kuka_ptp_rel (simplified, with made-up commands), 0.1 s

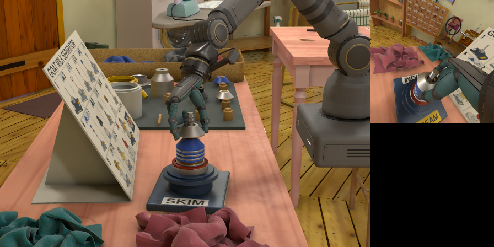R joints -3 37 43 89 -12 24 15, 468 384 953, -22 32 -92, 84 55 -1, 36, tips 13 6 104, 13 72 105, 5 37 61. Torso joints 511. Base. Camera 466 1541 1343, 1 -95 -31, -100 -1 0

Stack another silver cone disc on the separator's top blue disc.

PTP_REL {A1 -0.20, A2 0.43, A3 -0.33, A4 0.35, A5 -0.18, A6 -0.76, A7 -0.02}
GRIP(34.0)
